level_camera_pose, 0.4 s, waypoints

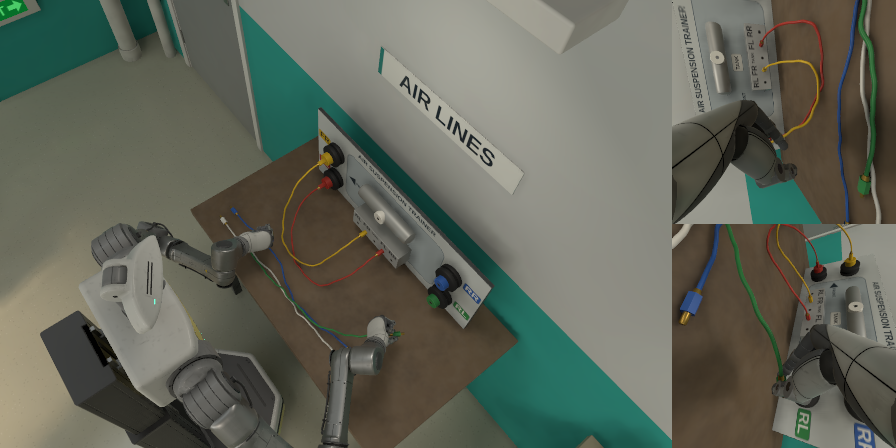R 202 1615 529, 66 74 14, -25 5 97, 2, tips 16 37 135, 17 62 137, 7 49 67, -11 47 60. L -234 1586 874, -13 63 77, -99 -6 -11, 13, tips 15 -30 135, 16 -72 136, 7 -47 80, -11 -43 72. Base. Camera 2493, 1 87 50, 100 -1 0
R551904382566574514475505597002t500500500i500500500m500500500r500500500 L442897468487563577401494489013t500500500i500500500m500500500r500500500 B500500500

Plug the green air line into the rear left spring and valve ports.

R551904382566574513475505597000t507524491i505476491r500500499 L415917483455555570415499447013
